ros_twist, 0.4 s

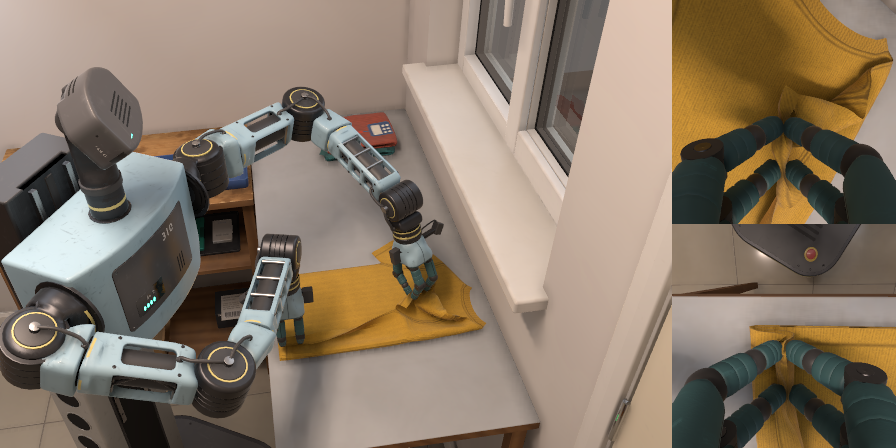R 276 154 37, 5 -9 -100, -50 86 -10, 0, tips 18 -7 132, 19 8 131, -19 11 131, -19 -6 132. L 487 354 64, 23 -7 -97, 83 -52 23, 0, tips 18 7 131, 19 -8 131, -19 -8 132, -19 8 132. Base. Camera 739 -652 1119, -30 70 -65, 93 37 -3

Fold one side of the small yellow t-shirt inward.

right_twist: {linear: {x: -0.002, y: 0.005, z: -0.021}, angular: {x: -0.02, y: -0.02, z: 0.00}}
right_gripper: {position: 0.000}
right_thumb: {thumb_x: 0.000, thumb_y: 0.000, thumb_z: 0.000}
right_index: {index_x: 0.000, index_y: 0.000, index_z: 0.000}
right_middle: {middle_x: 0.000, middle_y: 0.000, middle_z: 0.000}
right_ring: {ring_x: 0.000, ring_y: 0.000, ring_z: 0.000}
left_twist: {linear: {x: -0.008, y: 0.015, z: -0.070}, angular: {x: -0.23, y: 0.25, z: 0.07}}
left_gripper: {position: 0.000}
left_thumb: {thumb_x: 0.000, thumb_y: 0.000, thumb_z: 0.000}
left_index: {index_x: 0.000, index_y: 0.000, index_z: 0.000}
left_middle: {middle_x: 0.000, middle_y: 0.000, middle_z: 0.000}
left_ring: {ring_x: 0.000, ring_y: 0.000, ring_z: 0.000}
cmd_vel: {linear: {x: 0.000, y: 0.000}, angular: {z: 0.000}}
